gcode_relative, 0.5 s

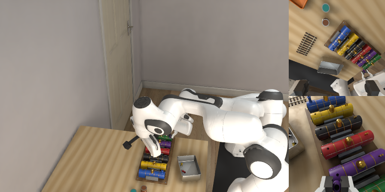R 437 -92 92, 21 72 -66, 96 -28 0, 10. L 475 227 288, 0 -20 -98, 70 -70 14, 80. Camera 169 1212 1248, 25 -79 -56, -96 -30 -2

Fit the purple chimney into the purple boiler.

T1 G91 G1 X1.1 Y-1.0 Z-4.0 A-0.2 B-0.3 C0.0 S0.0
T2 G91 G1 X0.1 Y0.0 Z0.0
